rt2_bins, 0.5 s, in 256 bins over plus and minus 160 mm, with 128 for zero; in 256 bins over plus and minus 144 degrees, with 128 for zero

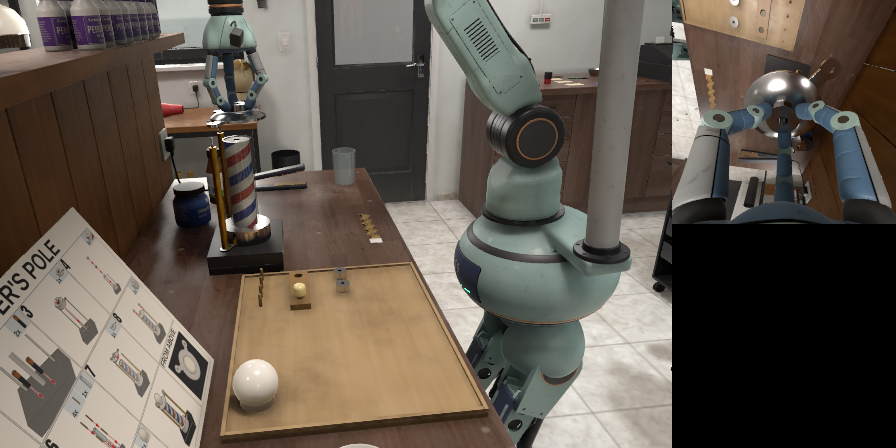R 547 2 339, 0 2 -100, 96 -29 -1, 30, tips 0 -24 146, 19 12 146, -19 12 145. Base. Camera 454 982 494, -8 -92 -39, -99 10 -3

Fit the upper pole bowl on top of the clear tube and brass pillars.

0 136 86 116 128 128 128 228 128 128 128 128 128 128 128 128 128 128 128 128
